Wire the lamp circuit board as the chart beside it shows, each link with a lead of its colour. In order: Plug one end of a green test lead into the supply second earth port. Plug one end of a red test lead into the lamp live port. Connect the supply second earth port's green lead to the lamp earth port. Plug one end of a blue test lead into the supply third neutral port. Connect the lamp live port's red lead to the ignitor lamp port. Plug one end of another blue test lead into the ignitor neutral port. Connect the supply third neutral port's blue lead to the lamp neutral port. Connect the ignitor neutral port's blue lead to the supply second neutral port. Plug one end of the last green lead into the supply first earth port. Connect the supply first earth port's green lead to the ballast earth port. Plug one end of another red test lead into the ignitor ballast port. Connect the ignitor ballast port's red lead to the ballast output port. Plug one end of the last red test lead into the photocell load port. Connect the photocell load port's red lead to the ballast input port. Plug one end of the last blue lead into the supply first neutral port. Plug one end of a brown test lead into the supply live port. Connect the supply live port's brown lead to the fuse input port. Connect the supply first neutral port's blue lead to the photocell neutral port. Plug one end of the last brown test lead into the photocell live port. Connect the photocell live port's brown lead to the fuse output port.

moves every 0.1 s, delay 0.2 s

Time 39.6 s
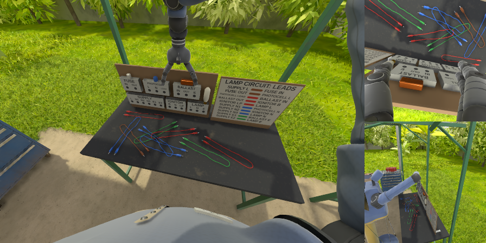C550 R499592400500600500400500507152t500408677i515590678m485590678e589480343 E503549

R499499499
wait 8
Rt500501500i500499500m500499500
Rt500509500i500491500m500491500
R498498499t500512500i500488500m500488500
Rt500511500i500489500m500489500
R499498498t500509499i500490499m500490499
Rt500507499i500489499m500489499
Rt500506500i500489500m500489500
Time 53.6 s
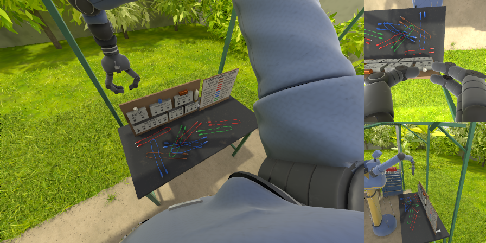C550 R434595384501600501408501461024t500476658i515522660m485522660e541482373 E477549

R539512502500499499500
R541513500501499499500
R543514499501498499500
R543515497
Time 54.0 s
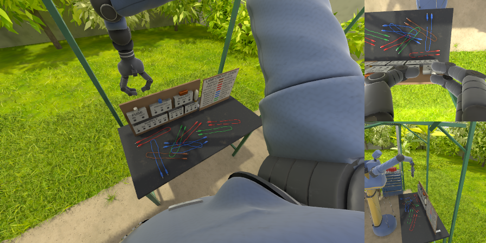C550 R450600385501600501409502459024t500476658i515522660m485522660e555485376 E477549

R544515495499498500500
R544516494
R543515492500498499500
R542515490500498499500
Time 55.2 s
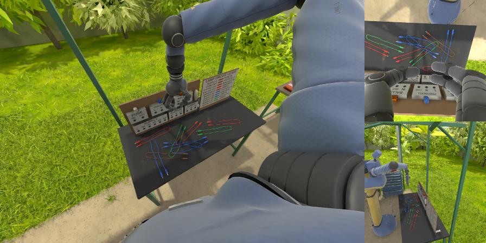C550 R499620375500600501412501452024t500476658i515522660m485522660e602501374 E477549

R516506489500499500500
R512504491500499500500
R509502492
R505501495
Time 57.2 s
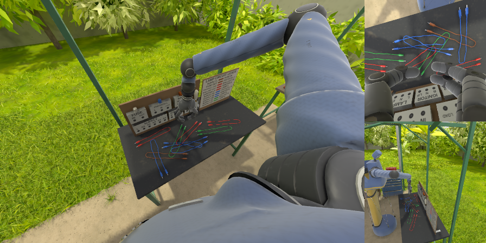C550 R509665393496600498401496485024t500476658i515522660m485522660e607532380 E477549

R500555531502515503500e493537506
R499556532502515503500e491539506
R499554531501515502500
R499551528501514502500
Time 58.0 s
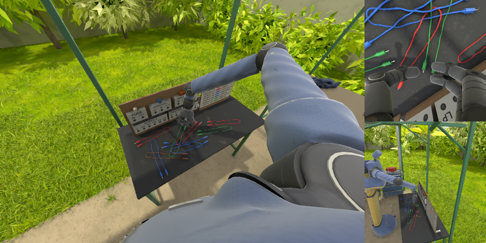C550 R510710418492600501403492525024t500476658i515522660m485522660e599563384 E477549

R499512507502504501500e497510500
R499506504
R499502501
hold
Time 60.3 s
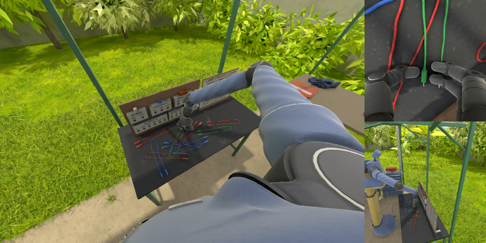C550 R508728420490599504407489535021t500477658i515521660m485520659e595575385 E477549

Rt500504500i500496500m500495500
Ri500495500m500495500
Rt500504500i500495500m500495500
Rt500504500i500495500m500495500
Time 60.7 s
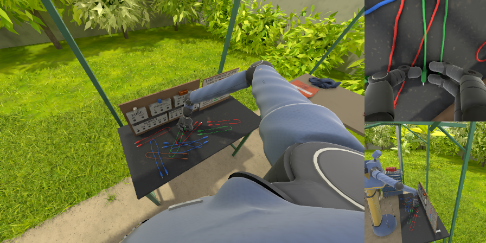C550 R508728419490599504407490535011t500482659i515516660m485515660e595574384 E477549

Rt500504500i500495500m500495500
Rt500501500i500495500m500498500
Rt500499499i500495500m500500499
Rt500505497i500497498m500495497
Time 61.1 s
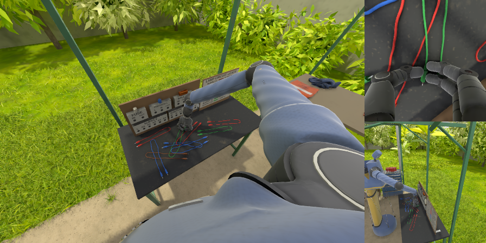C550 R508728419490599504407490535003t500485659i515511660m485512661e595574384 E477549

R500494499499500498500t500513492i500491494m500489494e492496503
R499488499499500496500t500521487i500486490m500482490
R498481499498500494500t500522485i500484489m500481488
R498479498498500493500m500480488
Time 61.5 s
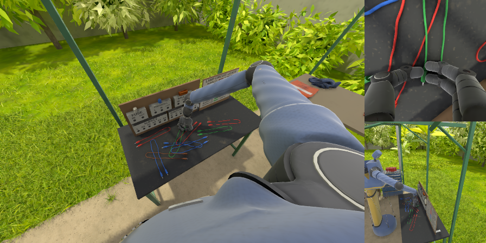C550 R508727419492600503407491535002t500486659i515509660m485512661e593573385 E477549

R498479499498500495500i500483489
R497481497499498497500
R492482495500493498500
R485482490501487499500e486487505
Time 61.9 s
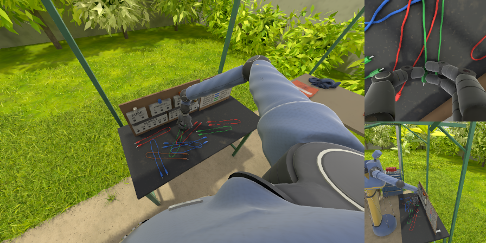C550 R508719419499600500406499535001t500487659i515509660m485512661e590568387 E477549

R475480485501479499500
R469478481501472499500
R464477479501468500500
R463477478502466500500e473483506
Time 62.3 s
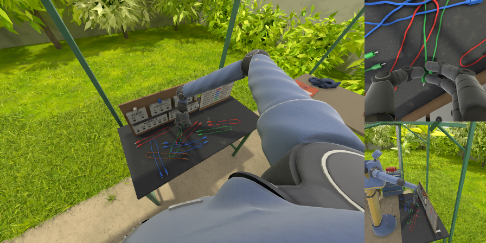C550 R500712415500600501401500512001t500487659i515509661m485512661e583561389 E477549

R465479480502469500500e474481505
R468482484501473500500e474485505
R472488492500478500500e477491504
R476493499500483500500e479496503
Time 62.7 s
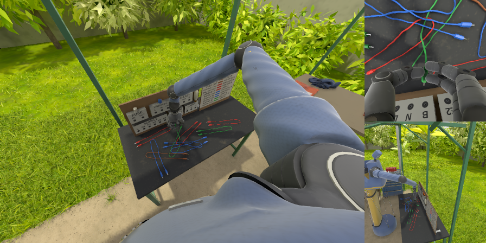C550 R486703407499600504406500467001t500487659i515509661m485512661e573554392 E477549

R480499509501490501500
R484506516
R488511517
R490511515500500500500
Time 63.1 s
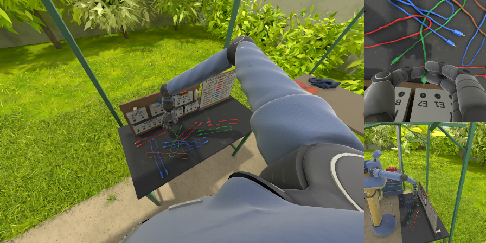C550 R477702409498600504415500448001t500487659i515509661m485512661e565554393 E477549

R493508509
R496504505e496510500
R498501501e500510500
hold
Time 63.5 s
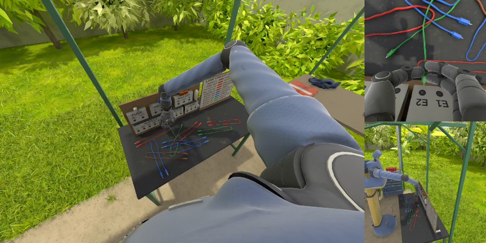C550 R473707415498600503415500448001t500487659i515509661m485512661e561557393 E477549

R500498499
hold
hold
hold
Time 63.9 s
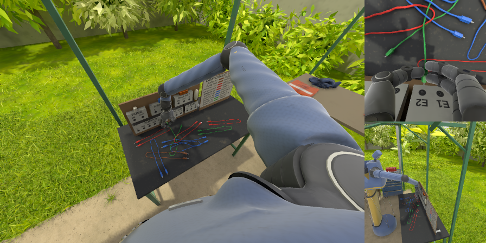C550 R473706415497600504415500448001t500487659i515509661m485512661e562557393 E477549

hold
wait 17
R498499501
R497499503500501500500
R497499504
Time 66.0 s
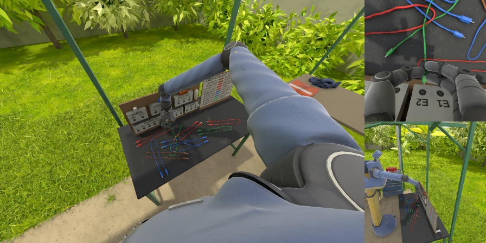C550 R473706416497600504415500448001t500487659i515509660m485512661e561557393 E477549

R498499502500501500500
hold
hold
hold
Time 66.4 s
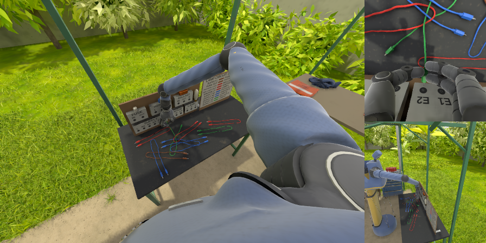C550 R472706417497600504414500449001t500487659i515509660m485512661e561558393 E477549

hold
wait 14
R498498502
R497498504
R496499505501501500500
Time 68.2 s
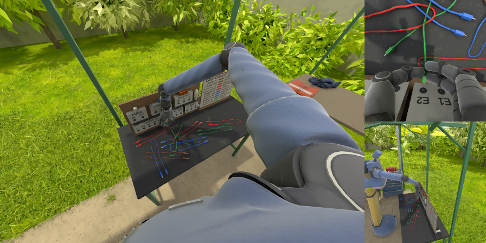C550 R472706417497600504414500449001t500487659i515509660m485512661e561558393 E477549

R496499505
R496498505
R496497504
R496497504
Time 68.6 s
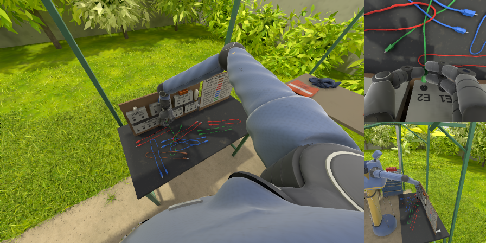C550 R471706420497600504413500450001t500487659i515509660m485512661e559558393 E477549

R497497504
R497497504
hold
hold
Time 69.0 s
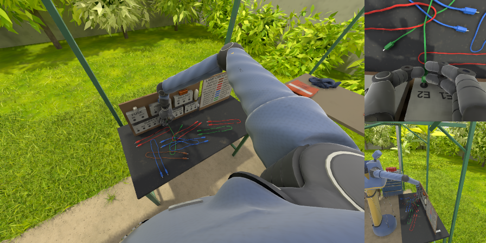C550 R470706421498600504414500450001t500487659i515509660m485512661e558559393 E477549

hold
hold
hold
hold
